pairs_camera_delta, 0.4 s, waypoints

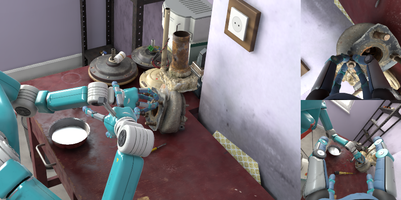R -105 27 1371, -33 -32 89, 93 3 36, 126, tips 0 -73 123, 72 0 123, 0 72 123, -72 0 123. L 13 9 1793, 90 14 41, -28 91 32, 18, tips 0 15 124, 13 0 123, 0 -17 124, -17 0 123. Camera 1227, 5 -80 -60

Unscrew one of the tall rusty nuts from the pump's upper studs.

R: position x=+0 y=-1 z=+1 | L: position x=-1 y=-3 z=+2 rotation rx=+19.4 ry=+2.6 rz=+8.2 grip=+11 thumb thumb_x=+0 thumb_y=+6 thumb_z=-1 index index_x=+6 index_y=+0 index_z=+0 middle middle_x=+0 middle_y=-6 middle_z=-1 ring ring_x=-5 ring_y=+0 ring_z=+0
